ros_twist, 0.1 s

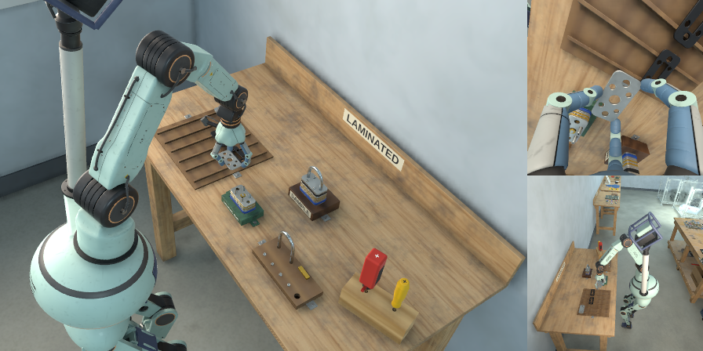R 362 229 81, 0 1 -100, 97 24 0, 68, tips 0 -29 147, 42 25 147, -41 25 147. Base. Camera -16 -995 1317, 26 65 -71, 94 -33 5

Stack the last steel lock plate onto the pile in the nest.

twist: {linear: {x: 0.009, y: -0.235, z: 0.023}, angular: {x: 0.00, y: 0.00, z: 0.00}}
gripper: {position: 0.053}
thumb: {thumb_x: 0.000, thumb_y: 0.000, thumb_z: 0.000}
index: {index_x: 0.000, index_y: 0.000, index_z: 0.000}
middle: {middle_x: 0.000, middle_y: 0.000, middle_z: 0.000}
cmd_vel: {linear: {x: 0.000, y: 0.000}, angular: {z: 0.00}}
